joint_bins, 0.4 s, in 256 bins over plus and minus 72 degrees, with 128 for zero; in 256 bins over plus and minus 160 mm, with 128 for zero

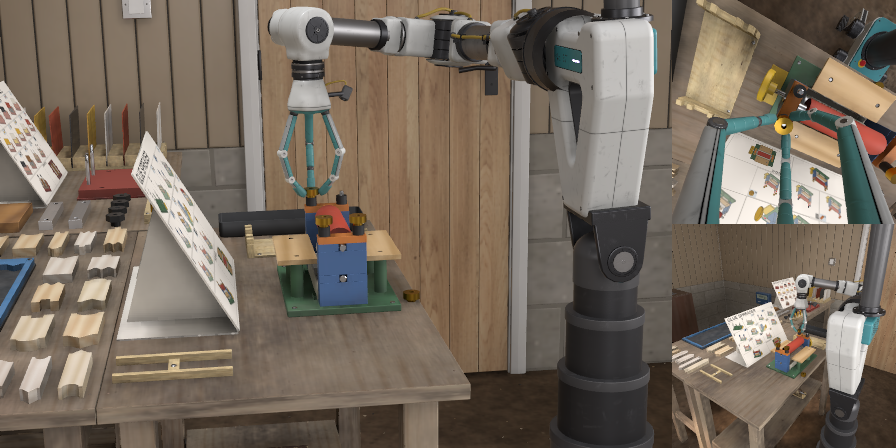R joints 69 84 -59 109 -91 97 120, 413 -409 160, 0 0 -100, 9 100 0, 26, tips 0 -19 198, 18 5 198, -16 13 199. Torso joints 336. Base. Camera 634 1594 588, -13 -96 -24, -99 14 -2

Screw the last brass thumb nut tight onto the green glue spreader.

131 127 130 128 129 133 121 57 128 123 129 133 133 129 122 130 128 128 128 128 128
